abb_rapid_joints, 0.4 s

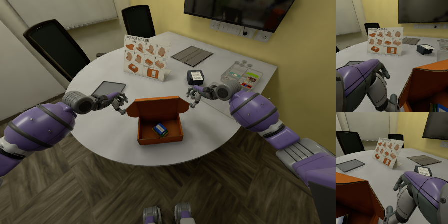R joints 46 42 -31 97 54 -53 36, 547 -163 912, 0 50 -87, 100 2 1, 29, tips 16 17 107, 16 77 107, 6 43 74, -10 40 66. L joints 55 51 -47 99 57 -44 46, 541 164 912, 1 -50 -86, -100 1 -1, 29, tips 16 -17 107, 16 -78 108, 6 -44 75, -10 -40 66. Torso joints 480. Base. Head -6 52. Camera 136 -8 1363, 61 -6 -79, -11 -99 0
T_ROB_R: MoveAbsJ [46.4,41.8,-30.7,97.3,54.5,-53.2,35.5], vmax, fine, tool0;
T_ROB_R: g_MoveTo 28.7;
T_ROB_R: Set_thumb [16.0,16.5,107.0];
T_ROB_R: Set_index [16.1,77.2,107.3];
T_ROB_R: Set_middle [5.8,43.3,74.4];
T_ROB_R: Set_ring [-10.1,40.2,66.3];
T_ROB_L: MoveAbsJ [54.9,50.8,-47.2,98.9,56.9,-43.5,45.8], vmax, fine, tool0;
T_ROB_L: g_MoveTo 29.1;
T_ROB_L: Set_thumb [15.8,-16.6,107.2];
T_ROB_L: Set_index [15.9,-77.6,107.6];
T_ROB_L: Set_middle [5.9,-43.7,74.5];
T_ROB_L: Set_ring [-9.9,-40.2,66.4];
Set_torso [479.7];
Set_base [0.0,0.0,0.0];
Set_head [-6.0,52.0];

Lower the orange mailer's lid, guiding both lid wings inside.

T_ROB_R: MoveAbsJ [45.6,41.2,-32.3,100.8,54.7,-53.9,34.3], vmax, fine, tool0;
T_ROB_R: g_MoveTo 28.8;
T_ROB_R: Set_index [15.9,77.6,106.8];
T_ROB_R: Set_middle [5.8,43.3,74.5];
T_ROB_R: Set_ring [-10.1,40.4,66.7];
T_ROB_L: MoveAbsJ [55.0,49.7,-48.6,101.1,57.8,-44.3,43.3], vmax, fine, tool0;
T_ROB_L: Set_thumb [15.8,-16.5,107.2];
T_ROB_L: Set_index [15.9,-77.7,107.6];
T_ROB_L: Set_middle [6.0,-43.7,74.6];
T_ROB_L: Set_ring [-9.9,-40.2,66.5];
Set_head [-6.0,51.9];
